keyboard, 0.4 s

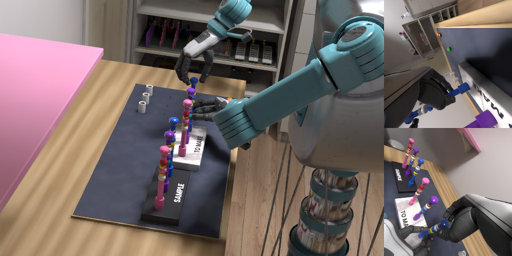R 83 744 1602, 0 100 1, -92 1 -39, 29, tips 16 24 125, 22 68 125, 4 69 125. L 86 857 1602, -92 37 11, -12 1 -99, 4, tips 14 -38 124, 21 -58 125, 3 -57 125. Base. Camera 939, 5 49 87, 99 -10 0

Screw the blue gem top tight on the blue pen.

R> d1 q29 z2 thumb 1 3 0 L> x4
